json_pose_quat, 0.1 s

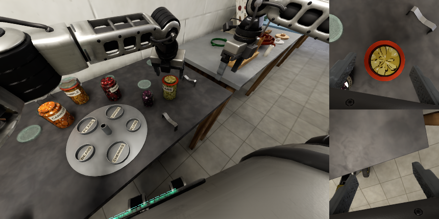R 394 -395 161, 1 0 -100, 23 -97 0, 88. L 494 -189 138, 33 -22 -92, -56 -83 0, 88. Base. Head -20 52. Camera 110 -27 422, 58 -21 -78, -34 -94 0
{"right": {"position": [0.394, -0.395, 0.161], "rotation": [0.001, -0.993, -0.114, -0.004], "gripper": 0.088}, "left": {"position": [0.494, -0.189, 0.138], "rotation": [0.060, 0.936, -0.286, 0.194], "gripper": 0.088}, "base": [0.000, 0.000, 0.000], "head": [-0.352, 0.901]}

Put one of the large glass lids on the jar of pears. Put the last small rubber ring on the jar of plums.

{"right": {"position": [0.419, -0.364, 0.158], "rotation": [0.001, -0.992, -0.123, -0.014]}, "left": {"position": [0.491, -0.146, 0.142], "rotation": [0.050, 0.945, -0.263, 0.187]}}
